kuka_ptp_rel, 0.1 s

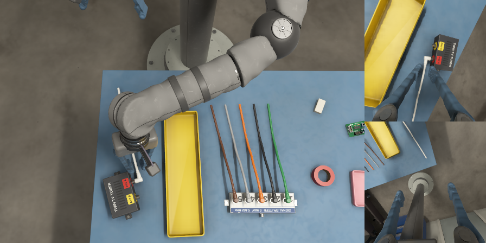R joints 97 37 -76 121 -122 129 -146, 400 -115 289, 0 0 -100, 11 -99 0, 124. L joints 76 6 -85 56 -143 88 -117, 711 11 62, 32 0 -95, 55 -81 19, 19. Camera 776 158 910, -25 -7 -97, -28 96 0

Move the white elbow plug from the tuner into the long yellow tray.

L: PTP_REL {A1 0.00, A2 -0.50, A3 -1.12, A4 -1.34, A5 1.26, A6 -1.47, A7 0.42}
